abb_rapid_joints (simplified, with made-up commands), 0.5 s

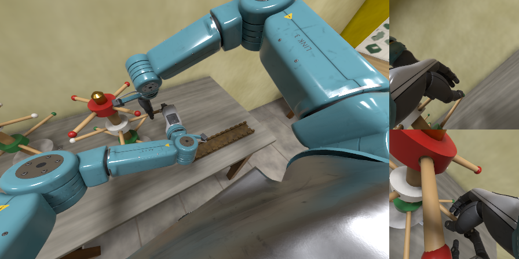R joints 116 22 -118 102 69 -63 91, 536 -82 213, -9 2 -100, 99 -6 -9, 24, tips 15 27 124, 21 67 125, 4 67 126. L joints 77 -11 -108 86 -9 -95 103, 510 -148 186, 70 -4 -71, -70 10 -70, 20, tips 15 -29 124, 21 -64 126, 4 -64 125. Torso joints 300. Base. Head -32 53. Camera 134 -41 587, 51 -32 -80, -53 -85 0
T_ROB_R: MoveAbsJ [116.2,22.4,-117.6,102.2,68.8,-63.1,91.3], v10, fine, tool0;
T_ROB_R: g_MoveTo 24.4;
T_ROB_R: Set_thumb [14.8,27.5,123.9];
T_ROB_R: Set_index [21.1,66.7,125.2];
T_ROB_R: Set_middle [3.7,66.9,125.7];
T_ROB_L: MoveAbsJ [77.3,-11.4,-108.1,86.2,-9.5,-95.2,103.2], v10, fine, tool0;
T_ROB_L: g_MoveTo 20.0;
T_ROB_L: Set_thumb [15.2,-29.2,124.3];
T_ROB_L: Set_index [21.4,-64.2,125.5];
T_ROB_L: Set_middle [3.6,-64.2,125.3];
Set_torso [300.0];
Set_base [0.0,0.0,0.0];
Set_head [-32.0,52.9];

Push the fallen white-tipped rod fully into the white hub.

T_ROB_R: MoveAbsJ [118.4,21.3,-115.8,100.7,72.7,-64.9,88.8], v60, fine, tool0;
T_ROB_R: g_MoveTo 25.1;
T_ROB_R: Set_thumb [15.0,27.5,124.0];
T_ROB_R: Set_index [21.1,66.6,125.2];
T_ROB_R: Set_middle [3.8,67.0,125.7];
T_ROB_L: MoveAbsJ [73.5,-5.0,-104.0,91.3,-15.3,-95.2,99.3], v60, fine, tool0;
T_ROB_L: Set_thumb [15.3,-29.3,124.3];
T_ROB_L: Set_index [21.2,-64.0,125.3];
T_ROB_L: Set_middle [1.8,-64.7,125.2];
Set_base [0.0,-0.2,0.0];
